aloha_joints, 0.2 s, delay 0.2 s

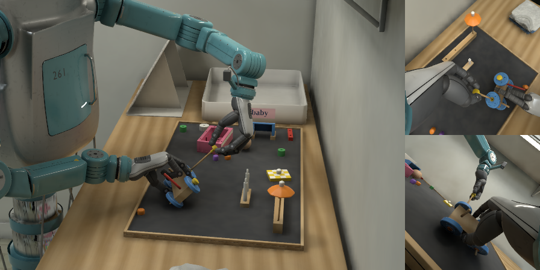R joints 17 23 -66 102 -62 -35 85, 420 33 51, 60 35 -72, 62 36 70, 27, tips 15 19 124, 15 76 125, 6 45 63. L joints 75 32 -77 77 89 -76 47, 490 112 135, -64 -33 -69, -76 13 64, 11, tips 15 -32 124, 24 -56 125, 6 -59 125. Torso joints 329. Base. Camera 1039 -1370 791, -34 86 -37, 93 37 1
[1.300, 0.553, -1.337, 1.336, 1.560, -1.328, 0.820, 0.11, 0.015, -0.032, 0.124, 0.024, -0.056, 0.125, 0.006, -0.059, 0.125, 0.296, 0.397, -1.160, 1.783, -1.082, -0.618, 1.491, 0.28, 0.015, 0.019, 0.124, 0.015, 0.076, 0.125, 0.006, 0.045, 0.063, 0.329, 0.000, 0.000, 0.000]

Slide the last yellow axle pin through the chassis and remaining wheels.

[1.251, 0.559, -1.352, 1.409, 1.512, -1.289, 0.882, 0.00, 0.015, -0.038, 0.122, 0.023, -0.054, 0.124, 0.006, -0.055, 0.124, 0.294, 0.396, -1.159, 1.775, -1.086, -0.617, 1.496, 0.12, 0.016, 0.036, 0.121, 0.018, 0.054, 0.119, 0.006, 0.046, 0.063, 0.329, 0.000, 0.000, 0.000]
